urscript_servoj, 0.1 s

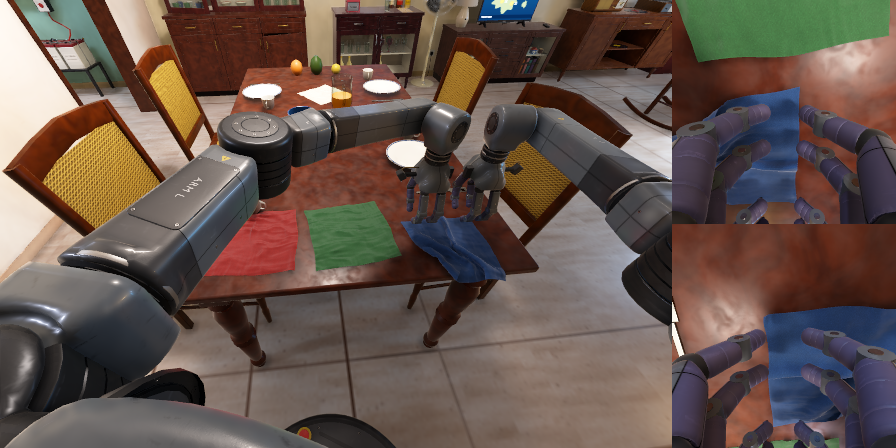R joints 85 14 -89 33 -93 86 -8, 806 -120 831, 0 0 -100, -89 -45 0, 37, tips 22 -28 176, 22 28 176, -22 29 176, -22 -28 176. L joints 89 12 -99 47 -85 82 60, 745 8 830, 0 0 -100, 90 43 0, 29, tips 22 24 176, 22 -24 176, -22 -24 176, -22 24 176. Torso joints 551. Camera 124 29 1374, 65 25 -72, 36 -93 0
servoj([1.4785, 0.2466, -1.5509, 0.5706, -1.6190, 1.4926, -0.1467]) # right
rq_move(192) # right
set_thumb([0.022, -0.028, 0.176]) # right
set_index([0.022, 0.028, 0.176]) # right
set_middle([-0.022, 0.029, 0.176]) # right
set_ring([-0.022, -0.028, 0.176]) # right
servoj([1.5449, 0.2123, -1.7209, 0.8222, -1.4830, 1.4396, 1.0552]) # left
rq_move(205) # left
set_thumb([0.022, 0.024, 0.176]) # left
set_index([0.022, -0.024, 0.176]) # left
set_middle([-0.022, -0.024, 0.176]) # left
set_ring([-0.022, 0.024, 0.176]) # left
set_torso([0.551])

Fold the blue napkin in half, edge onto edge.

servoj([1.4393, 0.2192, -1.5564, 0.5185, -1.6245, 1.4488, -0.2043]) # right
rq_move(204) # right
set_thumb([0.022, -0.025, 0.176]) # right
set_index([0.022, 0.024, 0.176]) # right
set_middle([-0.022, 0.024, 0.175]) # right
set_ring([-0.022, -0.023, 0.176]) # right
servoj([1.5042, 0.1994, -1.7321, 0.7991, -1.4963, 1.3996, 1.0700]) # left
rq_move(206) # left
set_index([0.022, -0.023, 0.176]) # left
set_middle([-0.022, -0.023, 0.176]) # left
set_ring([-0.022, 0.023, 0.176]) # left
